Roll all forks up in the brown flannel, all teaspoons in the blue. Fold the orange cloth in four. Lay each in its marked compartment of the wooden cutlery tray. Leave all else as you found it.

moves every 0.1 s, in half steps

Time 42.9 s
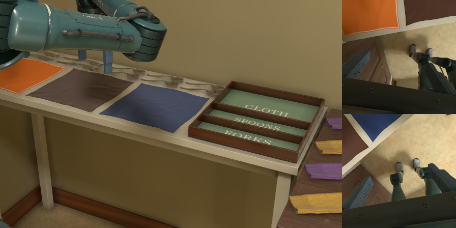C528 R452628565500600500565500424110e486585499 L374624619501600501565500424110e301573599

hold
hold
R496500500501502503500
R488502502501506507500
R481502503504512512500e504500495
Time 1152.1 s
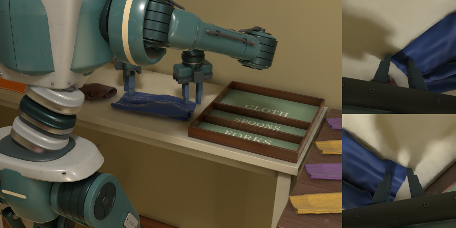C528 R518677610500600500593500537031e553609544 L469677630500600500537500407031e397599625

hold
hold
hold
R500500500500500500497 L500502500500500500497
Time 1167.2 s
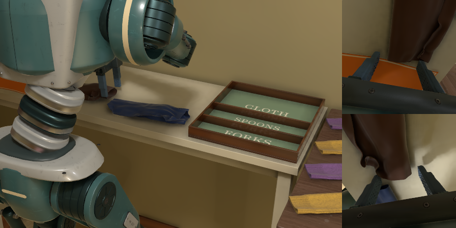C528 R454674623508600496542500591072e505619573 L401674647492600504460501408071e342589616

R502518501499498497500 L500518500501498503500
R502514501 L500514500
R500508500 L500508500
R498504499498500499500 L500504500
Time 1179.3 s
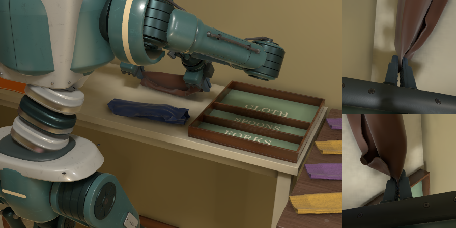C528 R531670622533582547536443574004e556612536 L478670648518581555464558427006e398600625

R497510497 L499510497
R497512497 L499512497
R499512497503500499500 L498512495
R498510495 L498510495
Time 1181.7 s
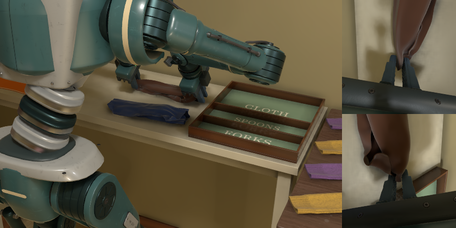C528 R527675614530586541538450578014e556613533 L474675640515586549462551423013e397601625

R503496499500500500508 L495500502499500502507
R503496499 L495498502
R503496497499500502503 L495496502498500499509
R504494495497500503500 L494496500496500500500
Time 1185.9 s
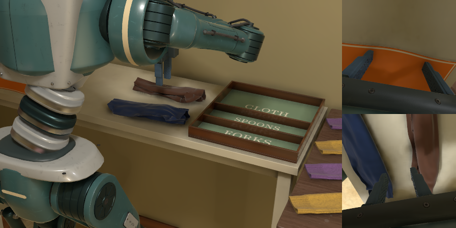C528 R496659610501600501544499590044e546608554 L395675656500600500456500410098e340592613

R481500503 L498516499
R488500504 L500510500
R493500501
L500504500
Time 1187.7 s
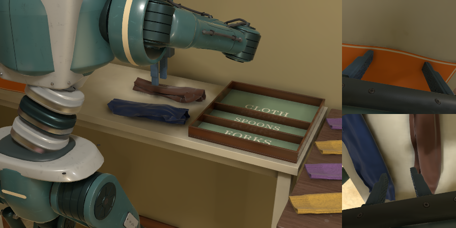C528 R493659611500600500544500590044e544608556 L406677651500600501456501410097e345593616

L549504470
L553504470497500501503
L559504468
L561504467498502499497
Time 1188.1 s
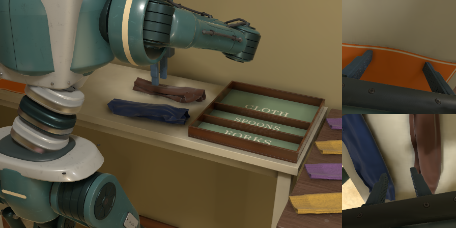C528 R493659611500600500544500590044e544608556 L417677645500600501456501410100e351595620

L562504465e543504517
L562504465499500502500
L561504467
L559504466
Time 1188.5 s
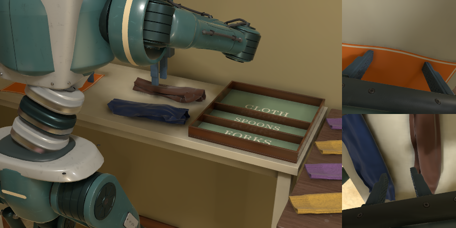C528 R493659611500600500544500590044e544608556 L431677638500600501456501410097e361597623

L557504467
L553504470498500499503
L548504472
L545504475
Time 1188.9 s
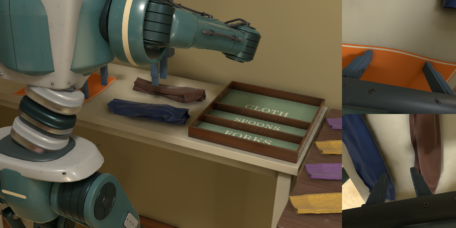C528 R492659611500600500544500590044e544608556 L442677632500600501456501410100e371599625

L537504478497500501497
L531504482
L524504484
L521504487
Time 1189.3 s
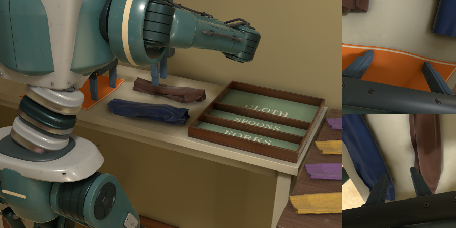C528 R492659611500600500544500590044e544608556 L449677628500600500456500410097e377600626

L518504488
L515504489e519498501
L512504492500502500503
L507504494
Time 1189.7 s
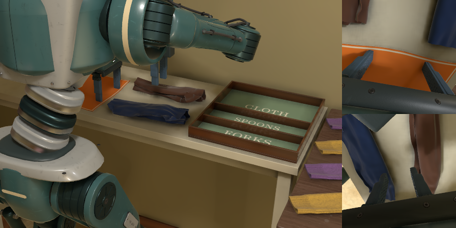C528 R493659611500600500544500590044e544608556 L453677627500600501456501410100e380600626

L504504495
L502504496497500501497
hold
hold
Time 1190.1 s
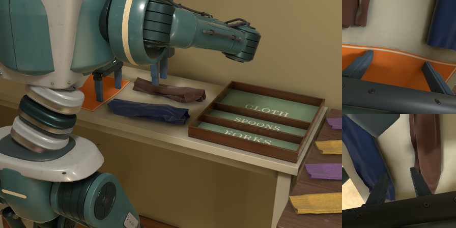C528 R492659611500600500544500590044e544608556 L453677626500600501456501410098e381600626

hold
hold
L498496499
L498488499499500502497
L497480501500500500500
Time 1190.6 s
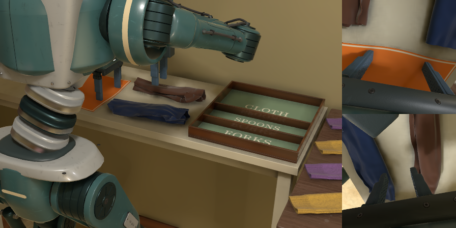C528 R493659611500600500544500590044e544608556 L453676626500600500456500410094e381600626

L495474502500500500490
L486476507
L477480510500498500492
R494500504 L463482515
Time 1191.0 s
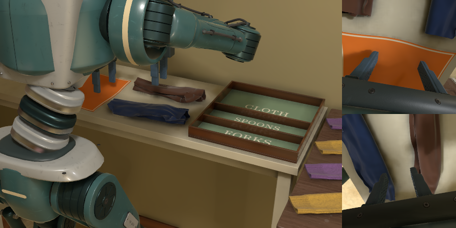C528 R492659611500600500544500590044e544608556 L449671628500600501456501410079e377597626

R484502507 L452482522498498499491
R471502512500498500500 L443484528498498499500
R459504516 L436486530500498500492
R448506522500498500500 L437490528500496500500
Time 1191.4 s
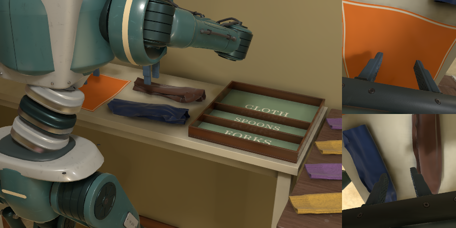C528 R485660614500600500543500590044e540609560 L436667634501600500458500409063e365594625

R440508525500496500500e456500538 L439494527499496502495e449482488
R440508525 L443498524
R441508523 L447500524500500500497
R443510522502498501500 L447502524500498500500
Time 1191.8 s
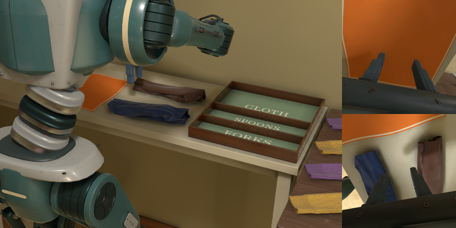C528 R472662619500600500542500591044e529610568 L423667639500600500459500409054e354591621

R447512524 L447504524500498500496
R445516523500498500500 L447506524
R443520524 L447506524500498500497
R445522523502498501500 L452506522
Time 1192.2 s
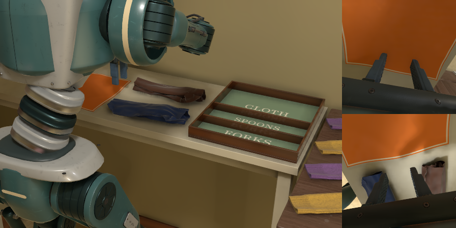C528 R460665624500600500540500591044e517611574 L411668644501600500461500408047e345591617

R450522521502498501500 L460506518500500500496
R463516515 L473504513
R477510510 L484502508
R487506505 L492502503
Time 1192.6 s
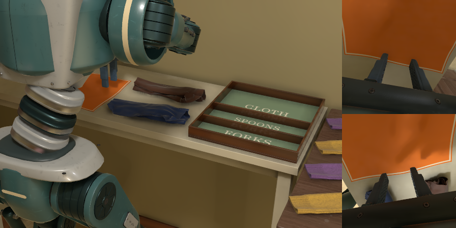C528 R453668627500600500540500592044e508612576 L406669647501600500460500408043e342591615

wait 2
L500500500
hold
R500506500 L497506501
R498512499500500500497 L497512501
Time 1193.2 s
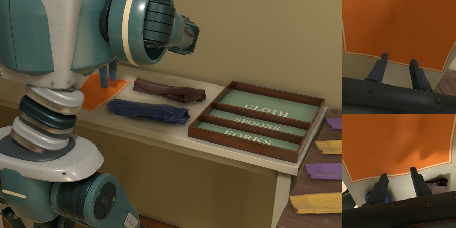C528 R452669627500600500540500592044e508612576 L406669647500600500460500408043e342591615

R497520497 L497520501
R497524497500502500500 L497526501500502500500
R497524497 L497524501
R496520498 L497520501e507498505
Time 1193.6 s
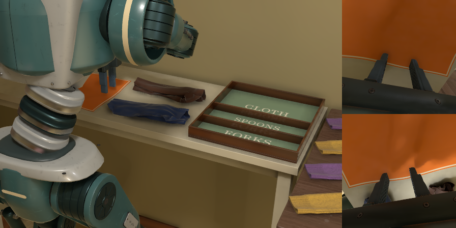C528 R451674627500600500541500591041e507614576 L405674647500600500459500409043e342593615

R498518499 L499516502e507498505
R500514500 L500512500e504504502
R500510500 L501510498
R500508500 L500506500
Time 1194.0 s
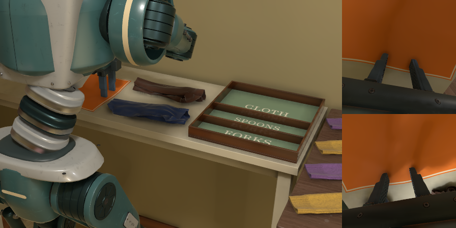C528 R451677627500600500541500591041e506616575 L405677647500600500459500409043e343593616

L500504500
L500502500500500500497
hold
L498502499500502500490
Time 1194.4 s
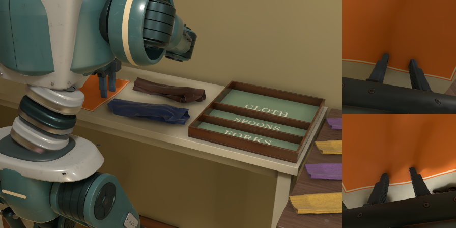C528 R451678627500600500541500591041e506616575 L405677647500600500459500409040e343593616

L498502499
L500502500499500502510
L500502500
hold
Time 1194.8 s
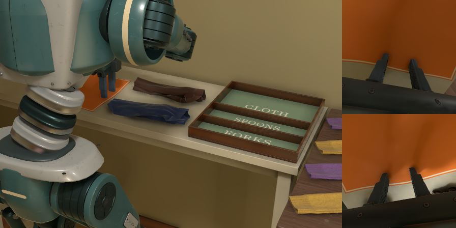C528 R451678626500600500541500591041e506616575 L405677647500600500459500409042e343593616

hold
R500500500500500500497 L500502500500500500497
hold
R500502500500500500497 L498502499498500499497
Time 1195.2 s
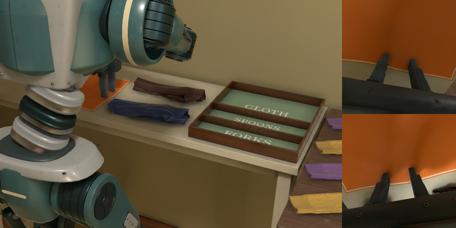C528 R451678626500600500541500591035e506616575 L405677647500600500459500409037e343593616

hold
R500500500500500500497 L500502500500500500497
hold
R502500501500500500497 L500502500500500500497
